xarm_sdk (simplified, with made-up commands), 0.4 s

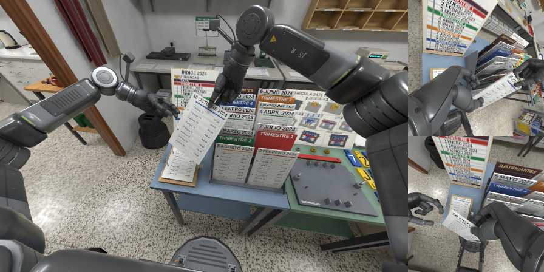R 462 44 354, -51 48 -71, 75 -15 -64, 0, tips 15 40 124, 24 55 125, 6 54 125, -10 43 56, -22 42 51. L 458 182 310, -41 -86 -29, -79 19 58, 32, tips 15 -23 124, 24 -70 125, 6 -71 125, -10 -40 66, -22 -39 60. Base. Head 8 45. Camera 74 13 600, 70 10 -71, 14 -99 0
right.set_servo_cartesian([461.7, 44.2, 354.1, -138.0, -16.6, 64.5])
right.set_gripper_position(0)
right.move_thumb(15.1, 40.3, 124.3)
right.move_index(23.8, 54.6, 125.1)
right.move_middle(6.3, 53.5, 125.3)
right.move_ring(-9.9, 42.9, 55.7)
right.move_little(-21.7, 41.8, 51.0)
left.set_servo_cartesian([458.4, 181.9, 309.9, 116.4, -49.8, -46.3])
left.set_gripper_position(286)
left.move_thumb(14.5, -23.3, 123.8)
left.move_index(23.6, -70.5, 125.2)
left.move_middle(6.1, -70.6, 125.3)
left.move_ring(-10.3, -39.9, 65.8)
left.move_little(-21.7, -38.7, 59.6)
base.move(0.0, 0.0, 0.0)
head.move(8.1, 45.0)

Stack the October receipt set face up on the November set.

right.set_servo_cartesian([461.8, 44.4, 354.1, -137.9, -16.6, 64.5])
right.move_thumb(16.7, 61.5, 115.4)
right.move_index(21.2, 45.5, 121.5)
right.move_middle(5.4, 43.4, 119.8)
right.move_ring(-10.1, 42.8, 55.7)
right.move_little(-21.3, 41.4, 51.4)
left.set_servo_cartesian([458.5, 178.9, 307.3, 115.3, -50.0, -45.5])
left.set_gripper_position(250)
left.move_thumb(14.5, -25.3, 123.8)
left.move_index(23.6, -67.5, 125.2)
left.move_middle(6.1, -66.6, 125.3)
left.move_ring(-10.4, -39.9, 65.7)
left.move_little(-21.4, -38.6, 59.7)
base.move(-0.1, 0.2, 0.0)
